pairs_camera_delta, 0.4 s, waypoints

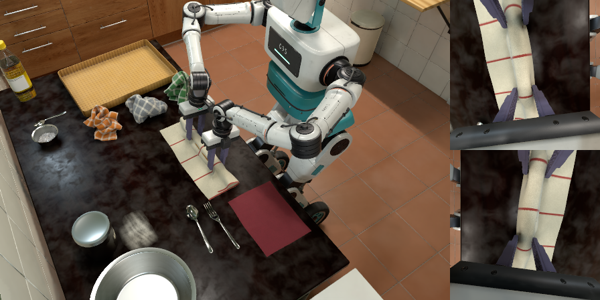R -122 -61 1502, -12 69 71, -84 31 -45, 38. L -33 51 1406, -12 69 71, 84 -31 44, 40. Base. Camera 1897, 0 -64 -77

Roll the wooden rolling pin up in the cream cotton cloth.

R: position x=-1 y=-1 z=+0 rotation rx=+0.2 ry=+0.0 rz=+0.2 grip=-5 | L: position x=+1 y=+1 z=+0 rotation rx=-0.2 ry=+0.3 rz=-0.1 grip=-3
